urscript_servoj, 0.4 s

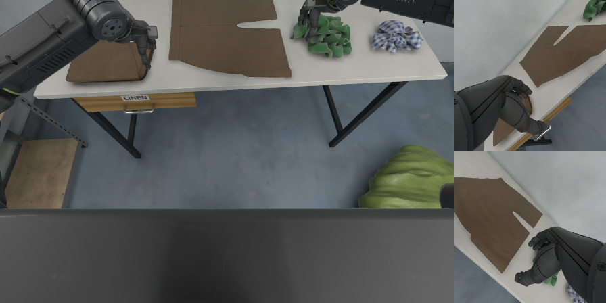R joints 100 38 -116 73 -98 41 -144, 679 -228 1015, 0 0 -100, 99 14 0, 57, tips 13 6 105, 17 76 106, 3 76 105, -10 77 102, -24 78 91. L joints 65 50 -64 108 48 -78 53, 570 206 1022, 0 0 -100, -100 0 0, 59, tips 13 -5 105, 18 -77 105, 4 -77 105, -10 -77 102, -24 -78 91. Torso joints 773. Base. Head 0 66. Camera 114 0 1419, 40 0 -91, 0 -100 0
servoj([1.7520, 0.6620, -2.0231, 1.2825, -1.7068, 0.7166, -2.5109]) # right
rq_move(74) # right
set_thumb([0.013, 0.006, 0.105]) # right
set_index([0.017, 0.076, 0.106]) # right
set_middle([0.003, 0.076, 0.105]) # right
set_ring([-0.010, 0.077, 0.102]) # right
set_little([-0.024, 0.078, 0.091]) # right
servoj([1.1394, 0.8765, -1.1197, 1.8766, 0.8291, -1.3563, 0.9257]) # left
rq_move(68) # left
set_thumb([0.013, -0.005, 0.105]) # left
set_index([0.018, -0.077, 0.105]) # left
set_middle([0.004, -0.077, 0.105]) # left
set_ring([-0.010, -0.077, 0.102]) # left
set_little([-0.024, -0.078, 0.091]) # left
set_torso([0.773])
set_base([0.000, 0.000, 0.0000])
set_head([-0.0002, 1.1515])

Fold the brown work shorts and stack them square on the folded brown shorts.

servoj([1.7572, 0.6791, -1.9857, 1.1998, -1.6014, 0.7422, -2.6797]) # right
rq_move(65) # right
set_thumb([0.013, 0.003, 0.105]) # right
set_index([0.018, 0.075, 0.105]) # right
set_middle([0.003, 0.075, 0.105]) # right
set_little([-0.023, 0.077, 0.091]) # right
servoj([1.2361, 0.8215, -1.2009, 1.8206, 0.8531, -1.3515, 0.9545]) # left
rq_move(64) # left
set_thumb([0.013, -0.003, 0.105]) # left
set_index([0.018, -0.076, 0.105]) # left
set_middle([0.004, -0.076, 0.105]) # left
set_ring([-0.010, -0.076, 0.102]) # left
set_little([-0.023, -0.078, 0.091]) # left
